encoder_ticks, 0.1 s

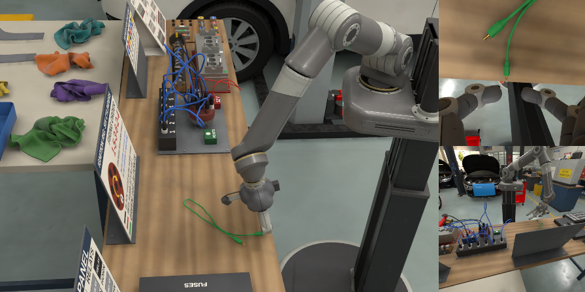R joints -58 55 -12 101 5 47 92, 362 350 54, -19 -18 -96, 35 -93 11, 28, tips 0 -27 158, 30 122 159, 0 24 160, -30 125 157. Torso joints 971. Base. Camera 338 1501 1171, 11 -79 -60, -99 -17 3
1388,2679,1912,3201,2109,2585,3100,28,0,-27,158,30,122,159,0,24,160,-30,125,157,971,0,0,2048

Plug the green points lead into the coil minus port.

1389,2684,1913,3197,2110,2584,3099,28,0,-27,158,30,126,155,0,24,160,-30,125,157,971,0,0,2048
